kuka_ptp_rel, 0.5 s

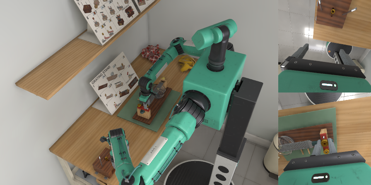R joints 68 26 -98 105 66 -79 -100, 477 -47 153, 0 0 -100, -6 100 0, 25. L joints 31 82 -58 126 68 -74 46, 379 406 201, -1 0 -100, 1 -100 0, 110. Torso joints 842. Base. Camera -179 1010 1483, 40 -60 -69, -86 -51 -6

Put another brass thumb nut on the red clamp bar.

R: PTP_REL {A1 -0.74, A2 0.33, A3 -0.53, A4 0.46, A5 -1.00, A6 0.49, A7 0.48}
R: GRIP(18.7)
